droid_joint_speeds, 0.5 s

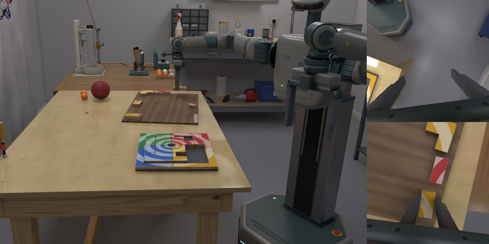R joints 91 117 -93 90 -90 88 5, 191 -817 71, 0 0 -100, -53 -85 0, 38. L joints 110 57 -94 91 101 -103 34, 603 425 259, 0 0 -100, 0 100 0, 128. Torso joints 594. Base. Camera 1484 1032 620, -56 -76 -33, -81 58 2

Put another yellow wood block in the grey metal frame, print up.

[0.03, -0.08, 0.01, 0.56, -0.02, 0.03, -0.11, 0.80, 0.00, 0.00, 0.00, 0.00, 0.00, 0.00, 0.00, 0.00, 0.001, 0.000, 0.000, 0.000]
